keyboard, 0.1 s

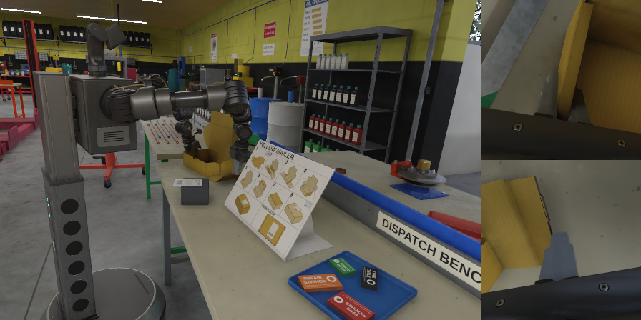R 9 465 1410, -9 99 12, 60 15 -78, 0. L -219 497 1726, 35 90 27, 62 0 -79, 9. Base. Camera 1327, 1 28 96, 100 -5 0

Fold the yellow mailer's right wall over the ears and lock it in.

R> a4 r1 w5 i5 j4 L> x3
